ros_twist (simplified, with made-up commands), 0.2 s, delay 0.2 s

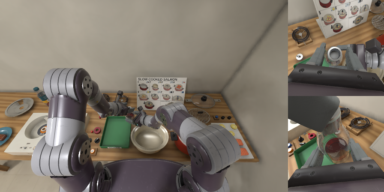R 465 97 164, 48 75 -46, 84 -54 -1, 69. L 469 99 270, 57 -42 -71, -59 -80 0, 56. Base. Head 0 49. Camera 22 1 890, 66 0 -75, 0 -100 0

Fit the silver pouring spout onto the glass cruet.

right_twist: {linear: {x: 0.000, y: 0.000, z: 0.000}, angular: {x: 0.00, y: 0.00, z: 0.00}}
right_gripper: {position: 0.059}
left_twist: {linear: {x: 0.047, y: 0.104, z: 0.060}, angular: {x: 0.00, y: 0.00, z: 0.27}}
left_gripper: {position: 0.056}
cmd_vel: {linear: {x: 0.000, y: 0.000}, angular: {z: 0.00}}
head: {pan: 0.00, tilt: 0.00}
